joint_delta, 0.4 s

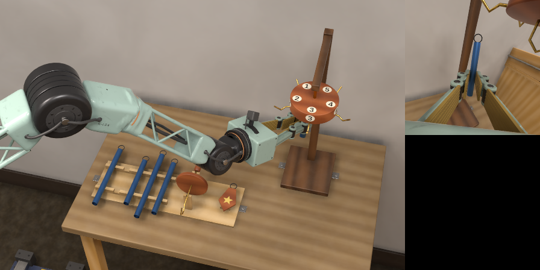R joints 52 64 76 -26 -37 11, 869 -935 1015, 78 -57 -27, -57 -82 10, 16. Torso joints 166. Camera -459 -1065 2414, 64 21 -74, 27 -96 -3

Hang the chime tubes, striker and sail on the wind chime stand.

R531572369482408579484
